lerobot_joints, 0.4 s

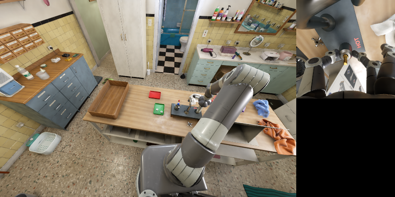R joints 47 48 10 95 -24 44 -1, 512 -370 116, 0 0 -100, 76 -65 0, 35, tips 0 -30 175, 30 108 169, 0 28 178, -30 108 169. Torso joints 921. Base. Camera 17 151 925, 63 -4 -77, -7 -100 0
{"j1.pos": 47.0, "j2.pos": 47.8, "j3.pos": 10.4, "j4.pos": 95.0, "j5.pos": -24.2, "j6.pos": 44.3, "j7.pos": -1.1, "grip.pos": 23, "thumb_x.pos": 0.0, "thumb_y.pos": -30.4, "thumb_z.pos": 175.4, "index_x.pos": 30.3, "index_y.pos": 107.9, "index_z.pos": 168.8, "middle_x.pos": 0.0, "middle_y.pos": 27.9, "middle_z.pos": 177.8, "ring_x.pos": -30.3, "ring_y.pos": 108.0, "ring_z.pos": 169.1, "t1.pos": 920.6, "forward.pos": 0.0, "left.pos": 0.0, "turn_left.pos": 0.0}

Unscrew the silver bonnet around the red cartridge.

{"j1.pos": 54.3, "j2.pos": 49.3, "j3.pos": 20.4, "j4.pos": 94.7, "j5.pos": -36.5, "j6.pos": 47.2, "j7.pos": -37.8, "grip.pos": 13, "thumb_x.pos": 0.0, "thumb_y.pos": -16.9, "thumb_z.pos": 171.5, "index_x.pos": 30.3, "index_y.pos": 98.1, "index_z.pos": 174.3, "middle_x.pos": 0.0, "middle_y.pos": 7.6, "middle_z.pos": 171.0, "ring_x.pos": -30.3, "ring_y.pos": 96.6, "ring_z.pos": 175.4, "t1.pos": 920.3, "forward.pos": 0.1, "left.pos": 0.0, "turn_left.pos": 0.0}
